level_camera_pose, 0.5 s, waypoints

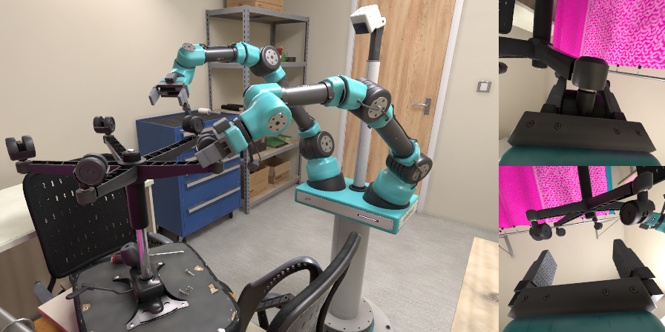R -286 136 1115, -16 45 -88, 98 -1 -19, 94. L -112 218 720, -86 47 -21, 23 0 -97, 48. Camera 1415, 0 32 95, 100 0 0
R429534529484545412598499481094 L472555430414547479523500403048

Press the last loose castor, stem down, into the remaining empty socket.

R429534528 L472553430413545479523500403066
